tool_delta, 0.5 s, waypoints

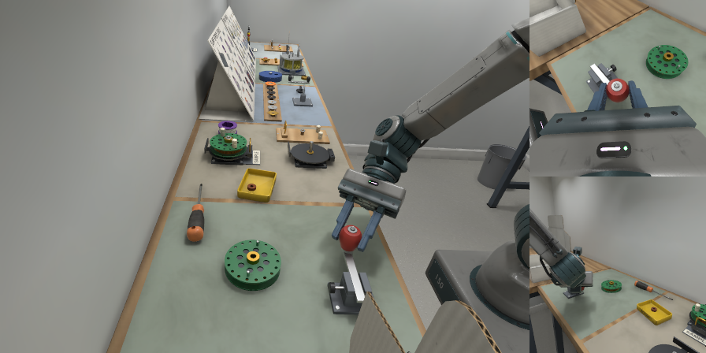R 176 413 440, -45 58 -67, -83 0 56, 38. Camera 1348, 3 55 84, 100 -6 0

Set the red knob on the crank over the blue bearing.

R500500500500500500514
